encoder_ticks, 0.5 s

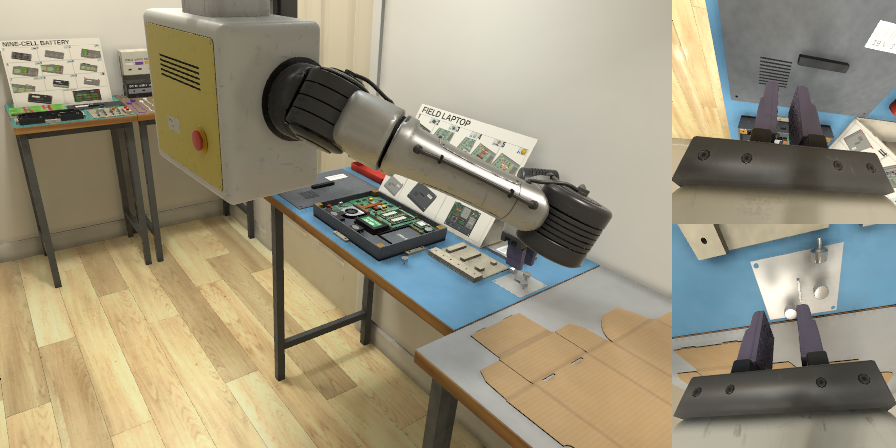R joints 56 53 -74 96 69 -81 -43, 511 -321 69, 0 1 -100, 100 -8 0, 26. L joints 96 68 -122 111 83 -65 -51, 439 392 125, 0 0 -100, 100 -8 0, 15. Torso joints 377. Base. Camera -433 -840 624, 57 70 -44, 79 -62 3
2690,2648,1205,3141,2835,1131,1558,26,3146,2826,664,3310,2990,1307,1467,15,377,0,0,2048

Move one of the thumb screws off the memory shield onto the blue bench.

2678,2650,1203,3116,2830,1151,1534,26,3146,2826,664,3311,2990,1307,1467,15,377,0,0,2048
